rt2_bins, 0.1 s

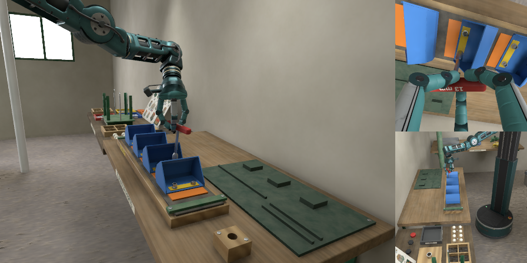R 533 -291 1041, 3 -2 -100, 88 48 2, 18, tips 0 -12 148, 13 7 149, -22 13 153. Base. Camera -225 -613 1242, 92 29 -26, 31 -95 4

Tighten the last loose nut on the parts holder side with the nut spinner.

0 128 128 127 128 129 131 250 128 127 128 132 130 130 120 133 132 128 128 128
